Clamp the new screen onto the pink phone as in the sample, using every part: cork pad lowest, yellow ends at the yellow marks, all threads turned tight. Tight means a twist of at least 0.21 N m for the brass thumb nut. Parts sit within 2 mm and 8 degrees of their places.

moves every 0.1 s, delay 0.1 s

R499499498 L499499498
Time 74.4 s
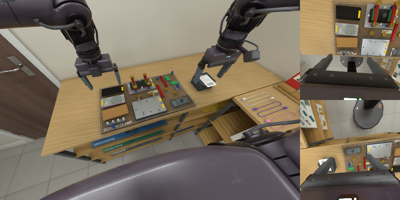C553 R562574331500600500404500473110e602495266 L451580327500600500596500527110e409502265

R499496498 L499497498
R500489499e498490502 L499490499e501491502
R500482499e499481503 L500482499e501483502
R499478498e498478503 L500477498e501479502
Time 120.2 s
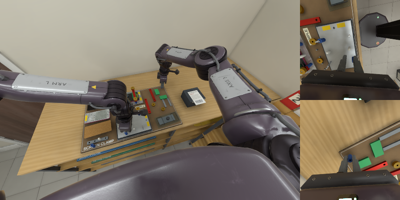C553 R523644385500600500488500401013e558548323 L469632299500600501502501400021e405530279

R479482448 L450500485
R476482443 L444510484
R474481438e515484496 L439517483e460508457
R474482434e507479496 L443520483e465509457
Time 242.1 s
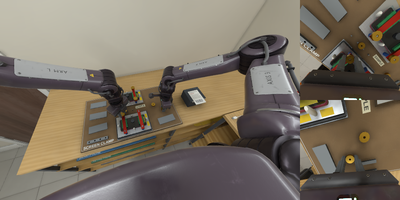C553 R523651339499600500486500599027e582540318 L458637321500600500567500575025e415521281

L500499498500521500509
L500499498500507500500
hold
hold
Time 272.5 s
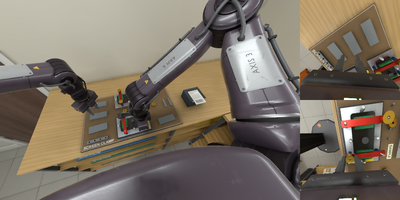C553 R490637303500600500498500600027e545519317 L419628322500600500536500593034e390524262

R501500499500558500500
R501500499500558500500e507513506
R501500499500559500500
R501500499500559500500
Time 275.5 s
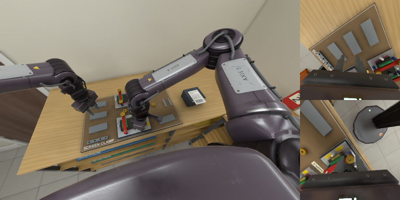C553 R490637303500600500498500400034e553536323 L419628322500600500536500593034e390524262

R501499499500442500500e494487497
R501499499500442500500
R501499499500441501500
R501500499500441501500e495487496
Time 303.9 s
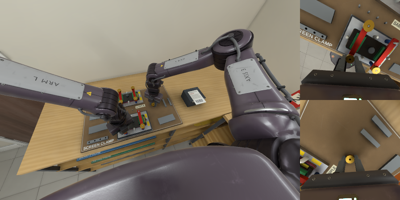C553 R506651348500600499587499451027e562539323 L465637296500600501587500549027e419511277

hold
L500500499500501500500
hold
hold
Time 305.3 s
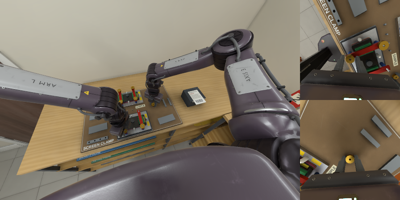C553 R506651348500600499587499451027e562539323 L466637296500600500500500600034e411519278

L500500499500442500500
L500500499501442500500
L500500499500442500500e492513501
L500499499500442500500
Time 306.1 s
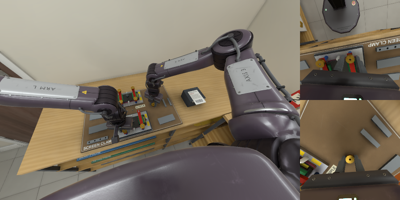C553 R506651348500600499587499451027e562539323 L465637296500600500406500467034e404531278

L500499499500442501500
L500500499500442500500e495512500
L500500499500441500500
L500499499500441500500
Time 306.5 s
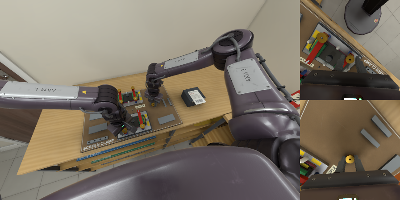C553 R506651348500600499587499451027e562539323 L465637296500600500457500410034e402536278

L500500498500442500500e496511499
L500500498500442500500
L500499499500443500500e501499500
L500499499500450500500
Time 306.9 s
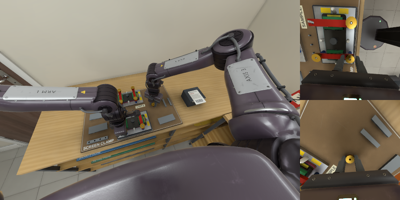C553 R506651348500600499587499451027e563539323 L466637296500600500543500410034e400539278

L500499499500460501466e500501501
L500500499500476500500
hold
hold
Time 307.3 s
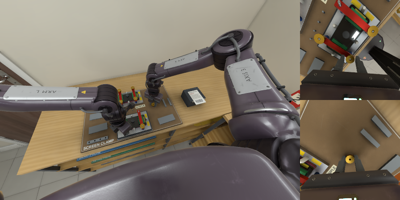C553 R506651348500600499587499451027e562539323 L465637296500600500574500433034e400540278

hold
hold
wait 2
L500499499500508500500
L500499499500518500500
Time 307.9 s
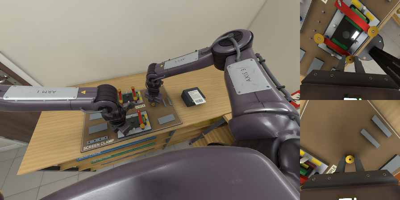C553 R506651348500600499587499451027e562539323 L465637296500600500573500431026e400540278

L500499499500534500500
L500499499501550500500e505489501
L500499499501557500500
L500499499500558500500
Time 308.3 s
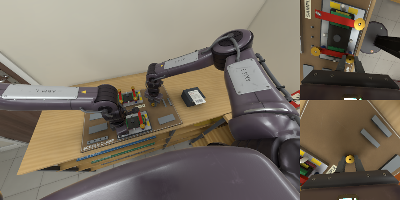C553 R506651348500600499587499451027e562539323 L466637296500600500521500402025e402536278

L500499499500558500500e506487501
L500499499501558500500
L500499499501558500500
L500499499500558500500e508488501
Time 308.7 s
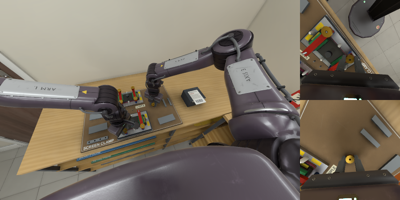C553 R506651348500600499587499451027e562539323 L465637296500600500437500423025e404531278

L500499499500558500500
L500499499501558500500
L500499499500558500500e508486500
L500499499500558500500
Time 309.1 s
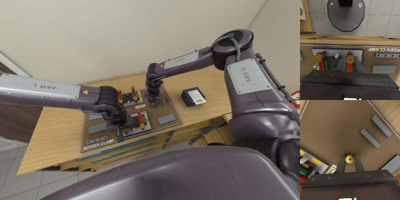C553 R506651348500600499587499451027e562539323 L465637296500600500400500501025e408524279

L500499499500558500500
L500499499500558500500e510486499
L500499499500558499500
L500499499500558500500
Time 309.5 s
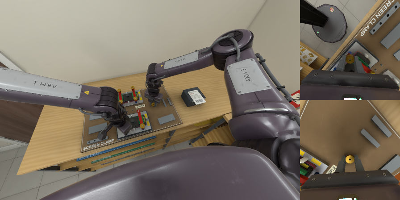C553 R506651348500600499587499451027e562539323 L465637296500600500438500578025e412518278

L500499499500558500500e513486500
L500500499500558500500
L500500499500558500500e505496500
L500500499500558500500
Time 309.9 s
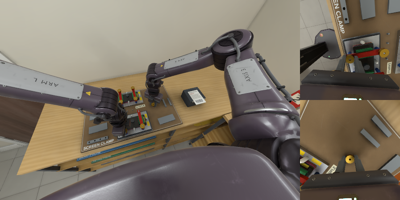C553 R506651348500600499587499451027e562539323 L465637296500600500522500598025e416514278

L500500499500558500500
L500500499500556500500
L500500499500541500500
L500499499500524500510
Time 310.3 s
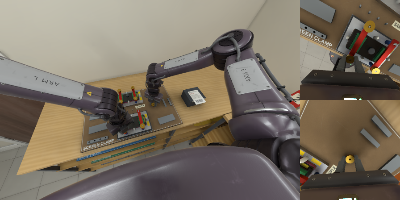C553 R506651348500600499587499451027e562539323 L465637296500600500588500548025e420510277

L500499499500511500509
hold
hold
hold
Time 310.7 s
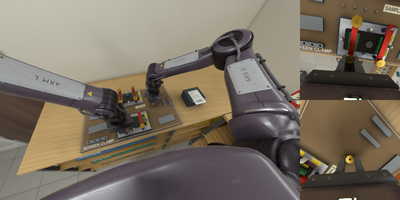C553 R506651348500600499587499451027e562539323 L465637296500600500594500535029e421509277

hold
L500500499
hold
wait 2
L500499498500485500500
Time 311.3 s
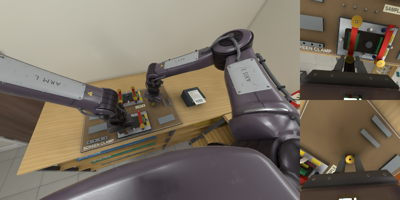C553 R506651348500600499587499451027e562539323 L466637296500600500594500535034e421509277

L500499498500468500500
L500500499500455500500
L499500499500446500500
L500500499500442500500
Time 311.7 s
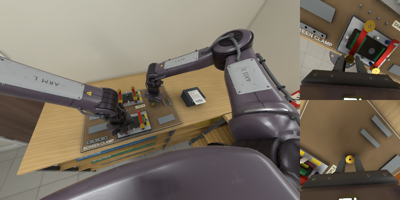C553 R506651348500600499587499451027e562539323 L465637296500600500562500578034e416514278

L500499499500442500500e489513502
L500499499500442500500
L500500499501442500500
L500500498500442500500
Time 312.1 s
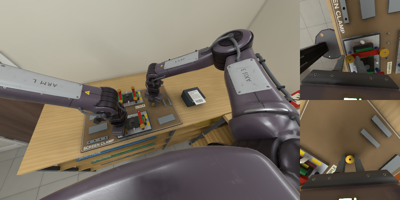C553 R506651348500600499587499451027e562539323 L465637296500600500478500598034e410520278

L500499499500442500500e492513501
L500499499500441500500
L500500499500441500500
L500500499500442501500e494513501
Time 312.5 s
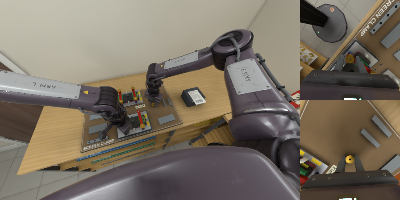C553 R506651348500600499587499451027e562539323 L465637296500600500410500543034e406527278

L500499499500442501500
L500499499500442500500
L500500499501442500500e494512500
L500500499501442500500
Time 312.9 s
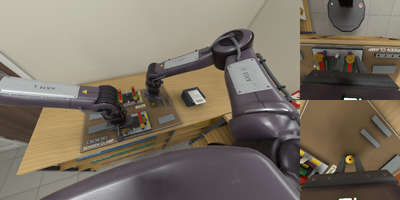C553 R506651348500600499587499451027e562539323 L465637296500600500410500457034e403532278

L500499498500442500500
L500500499500441500500e496511500
L500500499500441500500
L500499499500442500500
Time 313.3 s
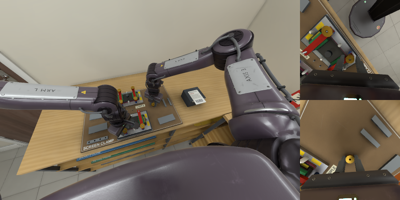C553 R506651348500600499587499451027e562539323 L465637296500600500478500402034e401537278

L500499499500442500500e498511500
L500500499500442500500e501503501
L500500498500443500500e502498501
L501499498500451500500
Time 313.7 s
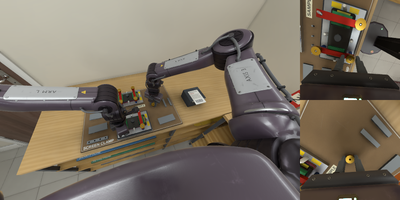C553 R506651348500600499587499451027e562539323 L465637296500600500570500429034e401539278

L500499499500463500466
L500500499500479500500
hold
hold
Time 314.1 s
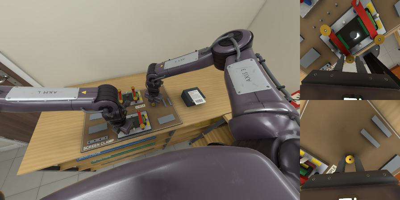C553 R506651348500600499587499451027e562539323 L466637296500600500591500458026e400541278

L500499499
hold
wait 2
L500499499500515500500e500494500
L500499499500532500500
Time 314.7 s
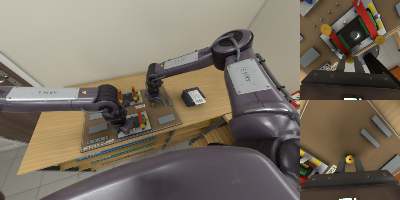C553 R506651348500600499587499451027e562539323 L466637296500600500586500450025e400540278

L500499499500545500500
L500499499500554500500e505489501
L500499499500558500500
L500499499500558500500e503488500
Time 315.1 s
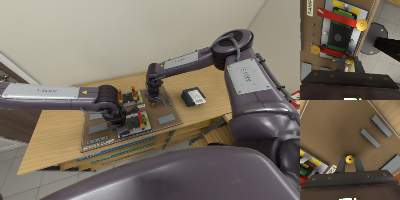C553 R506651348500600499587499451027e562539323 L465637296500600500526500403025e402536278

L500499499500558500500
L500499499500559500500e507488501
L500499499500559500500
L500499499500558500500e507487500
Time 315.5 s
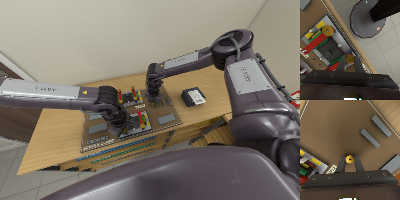C553 R506651348500600499587499451027e562539323 L466637296500600500440500420025e404531279

L500499499500558500500
L500499499500558500500
L500499499500558500500e511487501
L500499499500559500500
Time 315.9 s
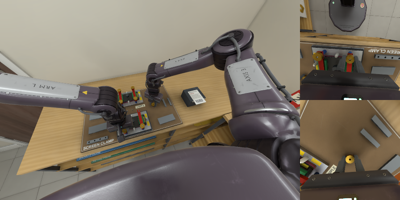C553 R506651348500600499587499451027e562539323 L466637296500600500400500496025e408524278

L500499499500559500500
L500499499500558501500e513487501
L500499499500558500500
L500499499500558500500
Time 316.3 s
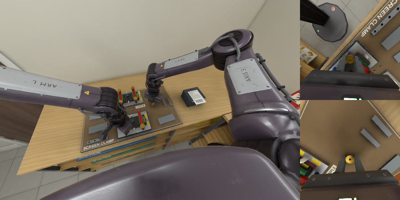C553 R506651348500600499587499451027e562539323 L465637296500600500435500576025e412518278

L500499499500559500500e515487500
L500500499500559500500
L500500499500558500500e504497500
L500500499500558500500e496505501
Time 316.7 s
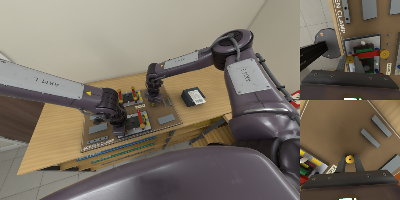C553 R506651348500600499587499451027e562539323 L465637296500600500519500598025e416514278

L500500499500558500500e499502501
L500500499500557500500
L500500499500549500500
L500499499500538500510
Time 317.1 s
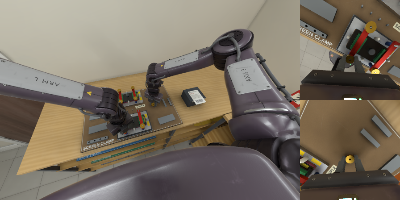C553 R506651348500600499587499451027e562539323 L465637296500600500589500546025e418512278

L500499499500521500509
L500499499500507500500
hold
hold
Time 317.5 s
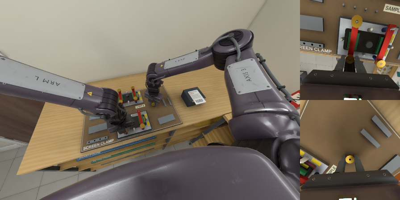C553 R506651348500600499587499451027e562539323 L465637296500600500594500534034e419511277

hold
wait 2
L500500499500485500500
L500500499500468500500
L500500499500455500500
